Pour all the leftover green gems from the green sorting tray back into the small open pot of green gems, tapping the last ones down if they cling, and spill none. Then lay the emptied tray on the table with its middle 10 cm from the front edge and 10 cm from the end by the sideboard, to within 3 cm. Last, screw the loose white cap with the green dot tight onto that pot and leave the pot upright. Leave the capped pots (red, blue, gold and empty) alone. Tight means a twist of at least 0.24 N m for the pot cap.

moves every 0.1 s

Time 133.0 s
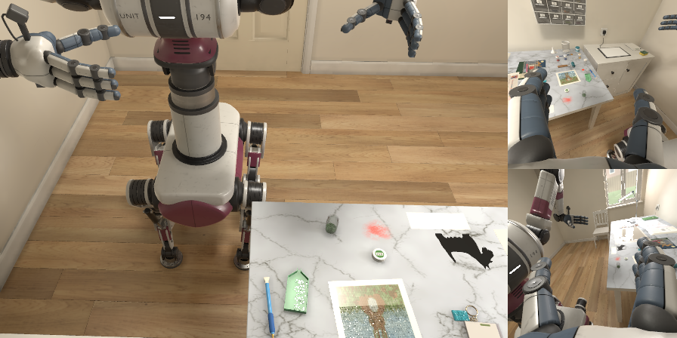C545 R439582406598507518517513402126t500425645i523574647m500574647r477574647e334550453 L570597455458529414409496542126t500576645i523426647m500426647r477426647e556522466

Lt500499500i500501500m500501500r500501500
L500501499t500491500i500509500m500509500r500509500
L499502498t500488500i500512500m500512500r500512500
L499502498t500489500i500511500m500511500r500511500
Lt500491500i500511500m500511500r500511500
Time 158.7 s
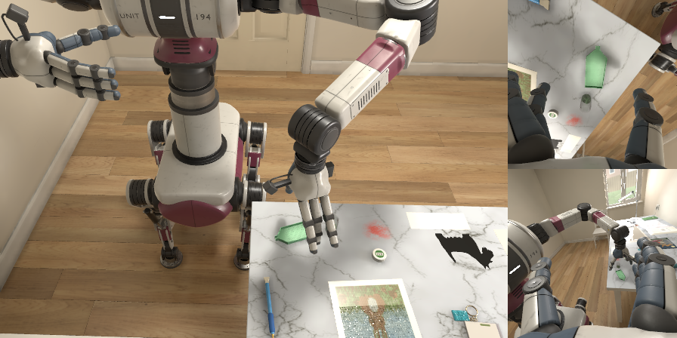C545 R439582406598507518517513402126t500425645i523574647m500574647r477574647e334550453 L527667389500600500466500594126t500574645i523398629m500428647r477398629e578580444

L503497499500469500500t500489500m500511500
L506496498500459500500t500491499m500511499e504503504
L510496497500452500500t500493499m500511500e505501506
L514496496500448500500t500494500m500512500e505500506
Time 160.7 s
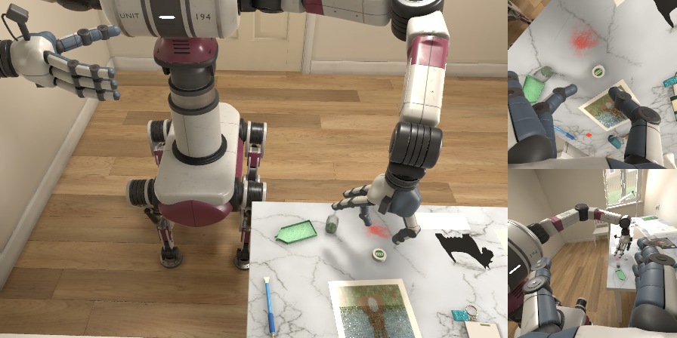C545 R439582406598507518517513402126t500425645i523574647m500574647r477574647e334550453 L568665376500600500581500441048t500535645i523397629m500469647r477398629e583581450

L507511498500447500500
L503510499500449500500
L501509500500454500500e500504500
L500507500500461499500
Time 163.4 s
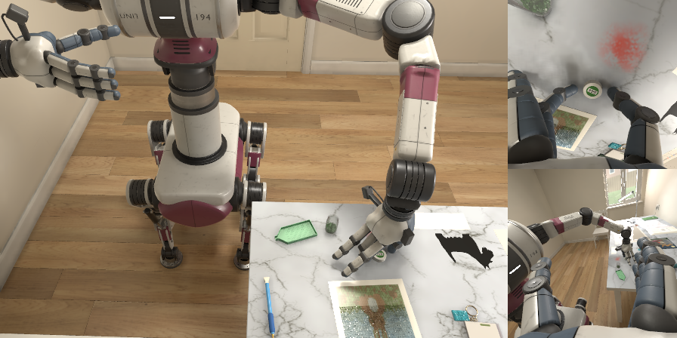C545 R439582406598507518517513402126t500425645i523574647m500574647r477574647e334550453 L571684375500600500593500536045t500533645i523402633m500470646r477398629e579588444

Li500495496m500505500
Lt500495500
Lt500495500m500505500
Lm500505500
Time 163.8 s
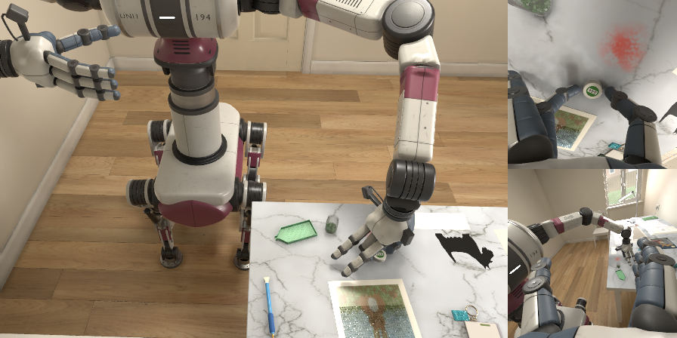C545 R439582406598507518517513402126t500425645i523574647m500574647r477574647e334550453 L571684375500600500593500536036t500528645i523399630m500474646r477398629e579588444

Lt500496500m500505500
Lt500496500m500505500
Lt500496500m500504500
Lt500496500m500504500
Lt500498500m500501500
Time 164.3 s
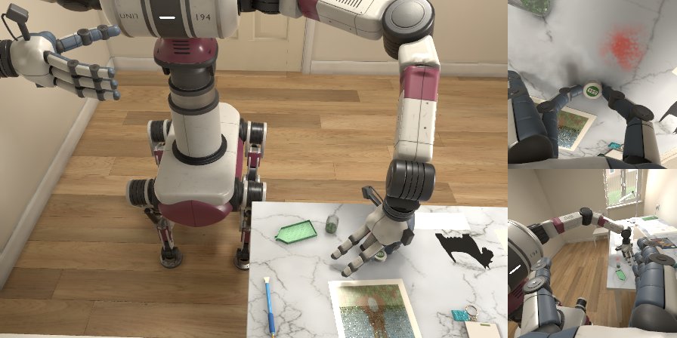C545 R439582406598507518517513402126t500425645i523574647m500574647r477574647e334550453 L571684375500600500593500536028t500524645i523398630m500478646r477398629e579588444

Li500500499m500505499r500502501
Lt500497499i500503502m500506498r500505505
Li500504503r500505504
Lt500496499i500503502r500506505
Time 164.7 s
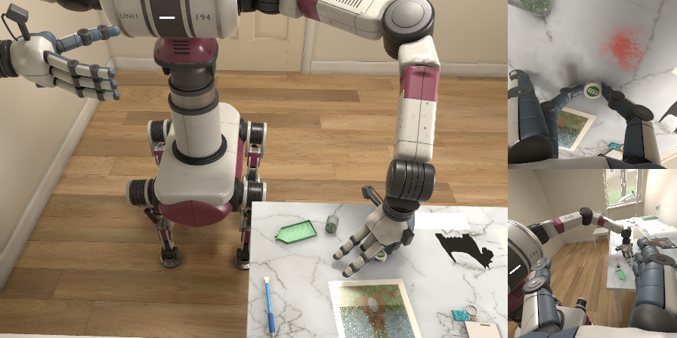C545 R439582406598507518517513402126t500425645i523574647m500574647r477574647e334550453 L571684375500600500593500536027t500524645i523405636m500480646r477402633e579588444

Lr500504503
hold
Li500497498m500505499r500498498
L500500500
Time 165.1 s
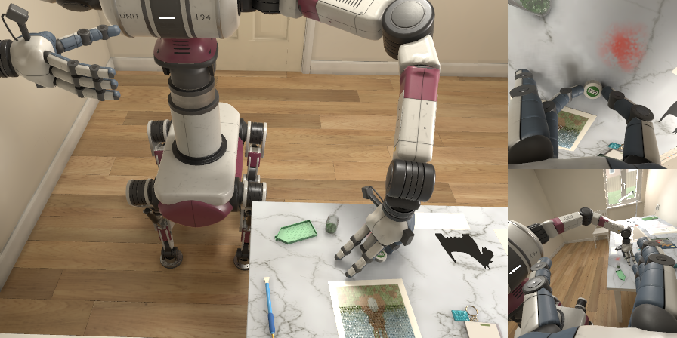C545 R439582406598507518517513402126t500425645i523574647m500574647r477574647e334550453 L571684375500600500593500536027t500524645i523408638m500479646r477409638e579588444

L500495500
L500488500
L499479500
L497473502
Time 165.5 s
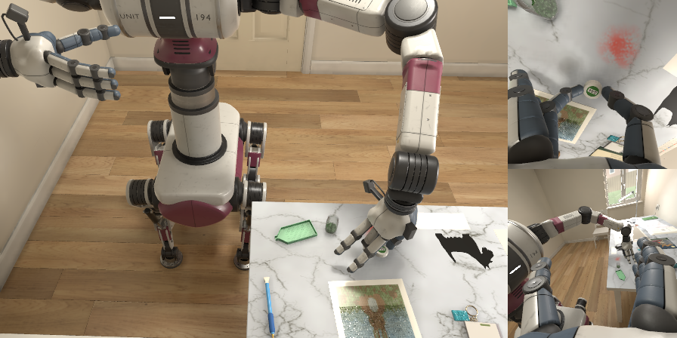C545 R439582406598507518517513402126t500425645i523574647m500574647r477574647e334550453 L570678375500600500593500536027t500523645i523405636m500479646r477410639e580586445

L488472506
L477476511
L469485516
L465494517
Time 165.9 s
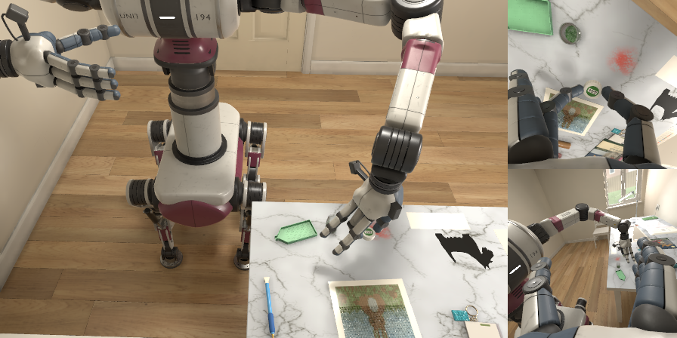C545 R439582406598507518517513402126t500425645i523574647m500574647r477574647e334550453 L560669380500600500593500536027t500523645i523405636m500479646r477410639e582580449

L467499516
L472500513
L480500510
L486500507
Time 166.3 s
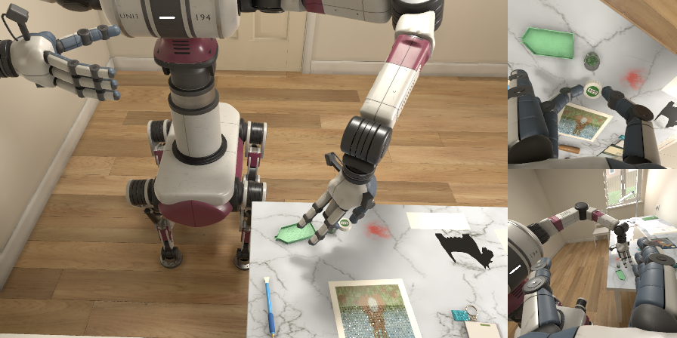C545 R439582406598507518517513402126t500425645i523574647m500574647r477574647e334550453 L550669385500600500593500536027t500523645i523405636m500479646r477410639e583579450

L493500504
hold
hold
hold
L500501500
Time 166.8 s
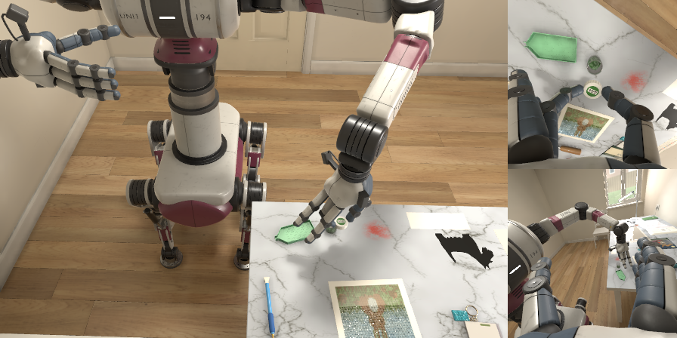C545 R439582406598507518517513402126t500425645i523574647m500574647r477574647e334550453 L548669386500600500593500536027t500523645i523405636m500479646r477410639e583578450

hold
hold
hold
L500502503503500501500
L499503507507500503500
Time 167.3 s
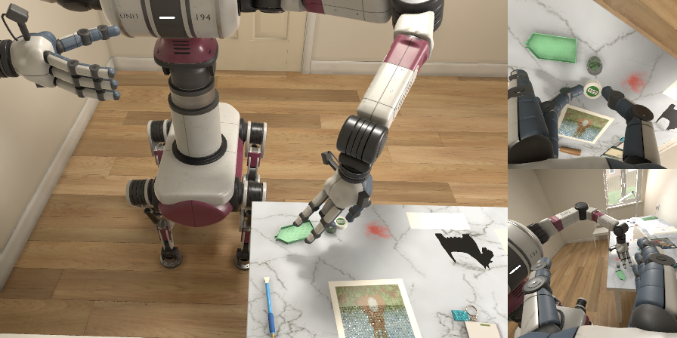C545 R439582406598507518517513402126t500425645i523574647m500574647r477574647e334550453 L548670386500600502593500536027t500523645i523405636m500479646r477410639e582579449

L497505508510500504500
L496505508510500504500
L496505507508500503500
L498504506506500502500
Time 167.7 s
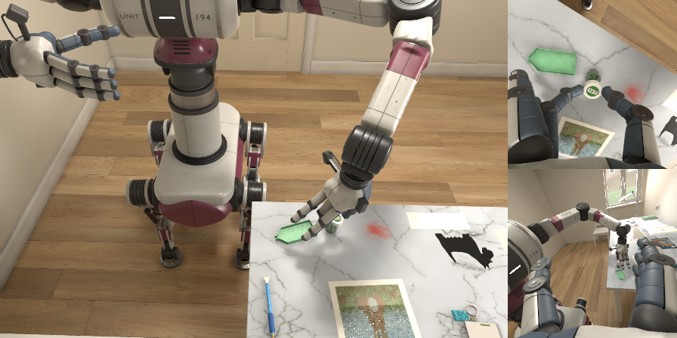C545 R439582406598507518517513402126t500425645i523574647m500574647r477574647e334550453 L547672390494599515593500536027t500523645i523405636m500479646r477410639e580580447

L499504504
L499503503501500501500
L499502503
L499501504
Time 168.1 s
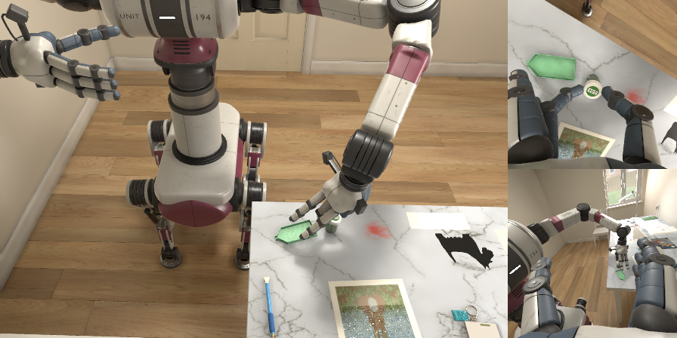C545 R439582406598507518517513402126t500425645i523574647m500574647r477574647e334550453 L547673392493598518593500536027t500523645i523405636m500479646r477410639e580581446

L498500504498500499500
L498500503496500498500
L499500503494500497500
L500501503492500497500
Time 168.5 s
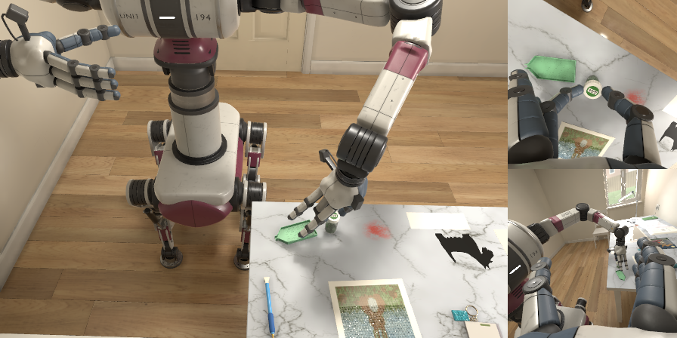C545 R439582406598507518517513402126t500425645i523574647m500574647r477574647e334550453 L546673393496599513593500536027t500523645i523405636m500479646r477410639e582580449

L500501502491500497500
L499501501492500497500e508502512
L499501501494500498500
L499501501497500499500
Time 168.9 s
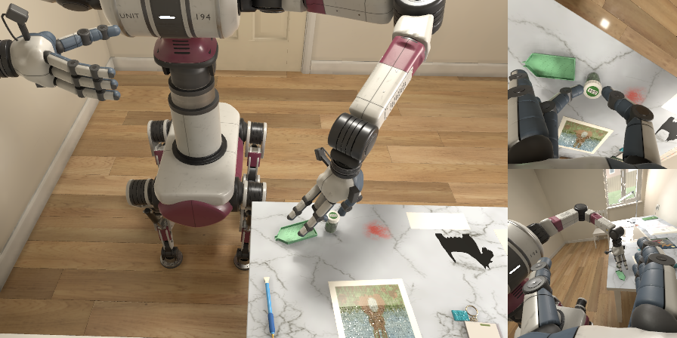C545 R439582406598507518517513402126t500425645i523574647m500574647r477574647e334550453 L546674393499600501593500536027t500523645i523405636m500479646r477410639e585581453

hold
hold
hold
hold
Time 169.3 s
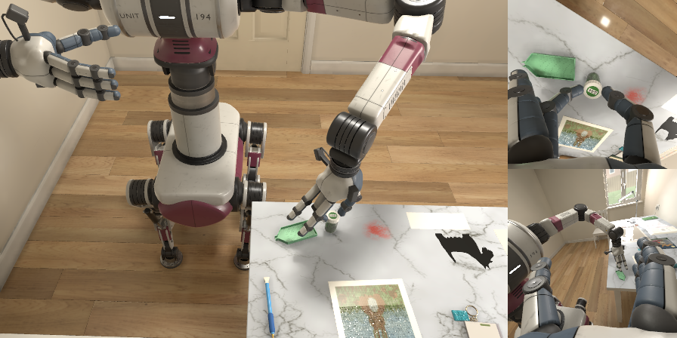C545 R439582406598507518517513402126t500425645i523574647m500574647r477574647e334550453 L546674393500600500593500536027t500523645i523405636m500479646r477410639e585581453

hold
L500501500
L500503500
L500503500
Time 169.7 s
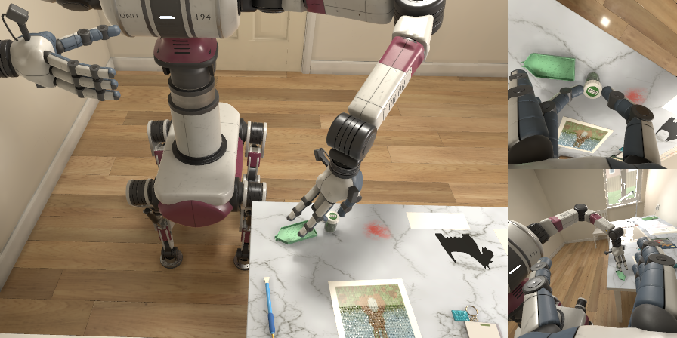C545 R439582406598507518517513402126t500425645i523574647m500574647r477574647e334550453 L546674393500600500593500536026t500523645i523405636m500479646r477410639e585581453

L500503500
L501503500
L501504500
hold
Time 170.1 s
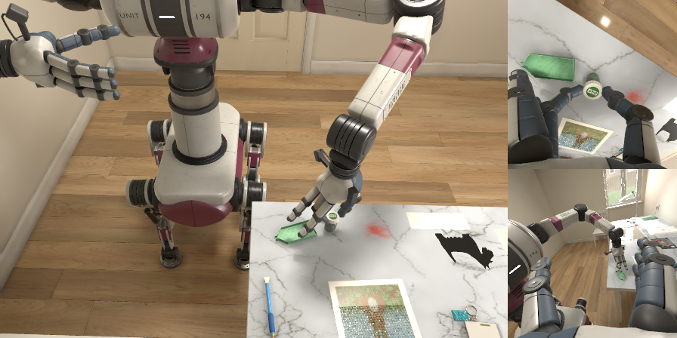C545 R439582406598507518517513402126t500425645i523574647m500574647r477574647e334550453 L546675393500600500593500536026t500523645i523405636m500479646r477410639e585581453

hold
hold
hold
hold
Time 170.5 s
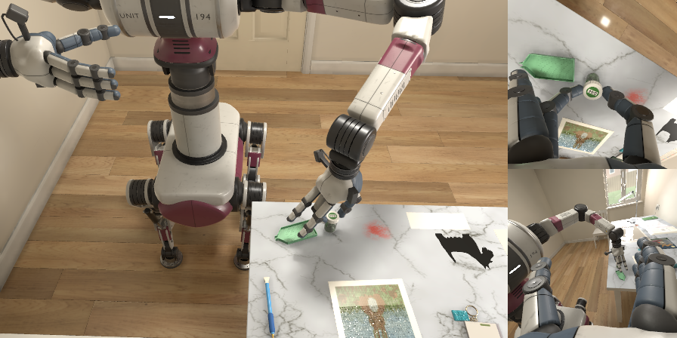C545 R439582406598507518517513402126t500425645i523574647m500574647r477574647e334550453 L546675393500600500593500536026t500523645i523405636m500479646r477410639e585581453

hold
Ri500502499r500502499
Ri500510496r500510496
Ri500517491r500517491
Ri500515492r500515492
